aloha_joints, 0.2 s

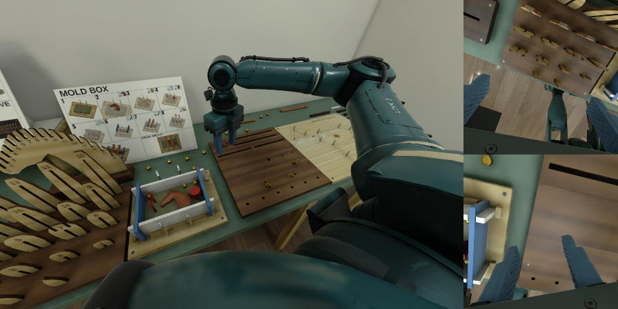R joints 102 53 -94 110 98 -93 41, 430 -224 129, 0 0 -100, 27 -96 0, 48. L joints -25 135 36 90 130 -92 25, 438 325 298, 0 0 -100, 0 -100 0, 110. Torso joints 376. Base. Head -31 43. Camera 100 -43 440, 62 -38 -68, -52 -85 0
[-0.433, 2.361, 0.635, 1.578, 2.273, -1.606, 0.442, 1.00, 1.772, 0.916, -1.642, 1.911, 1.717, -1.620, 0.716, 0.44, 0.376, 0.000, 0.000, 0.000, -0.549, 0.750]

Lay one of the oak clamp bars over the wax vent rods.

[-0.434, 2.361, 0.635, 1.579, 2.272, -1.605, 0.442, 1.00, 1.775, 1.057, -1.644, 1.879, 1.696, -1.656, 0.449, 0.44, 0.377, 0.000, 0.000, 0.000, -0.548, 0.750]
